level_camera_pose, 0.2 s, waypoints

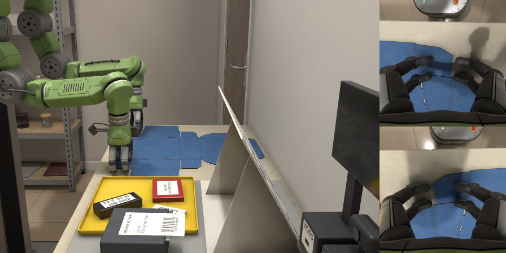R -201 455 1086, 0 99 15, -3 -15 99, 43, tips 18 -29 130, 18 30 130, -18 30 130, -18 -30 130. L -209 454 1420, 0 99 -15, -3 15 99, 43, tips 18 29 130, 18 -30 130, -18 -30 130, -18 29 130. Base. Camera 456, 0 29 96, 100 -1 0
R450614521500599515497485599043t500500500i500500500m500500500r500500500 L448614605500599485497515599043t500500500i500500500m500500500r500500500 B500500500

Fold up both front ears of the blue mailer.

R450614523500599515497485599044t500500501 L447614603501599484497516599043t500500501
